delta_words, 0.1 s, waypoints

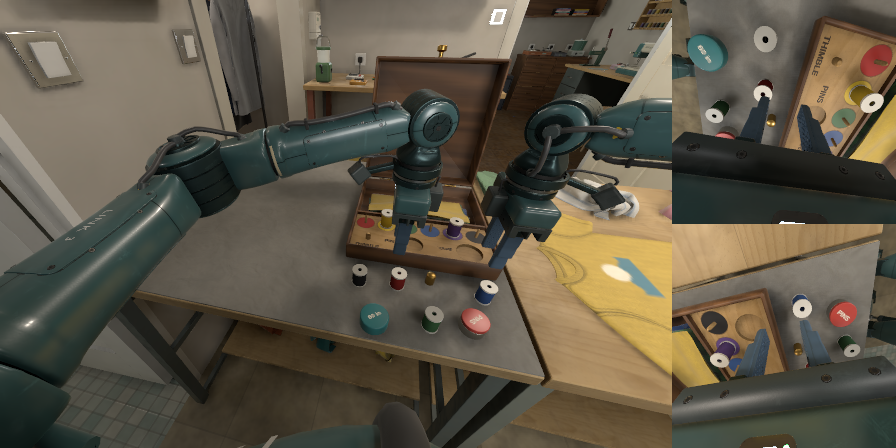R 268 301 312, -1 100 0, -21 0 -98, 40. L 116 303 345, -1 100 1, 22 -1 98, 36. Base. Head 12 38. Camera 394, 0 61 79, 100 0 0

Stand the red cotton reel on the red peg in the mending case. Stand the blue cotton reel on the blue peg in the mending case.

R right 1 down 7 near 17 tipaway 0 open 1 L down 7 near 17 tipnear 1 open 3 B500501500 E501500
